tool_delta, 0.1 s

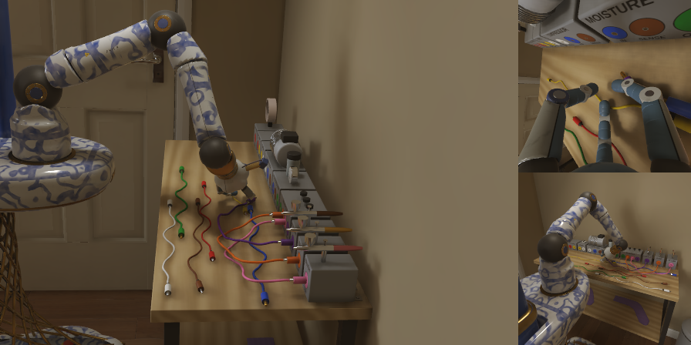R -9 630 1545, 26 64 72, -21 77 -61, 26, tips 0 -20 147, 22 8 147, -18 10 147. Base. Camera 660, 2 35 94, 100 -6 0

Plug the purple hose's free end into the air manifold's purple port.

R500498485500499502516t500500500i510526503m500500500 B500500500
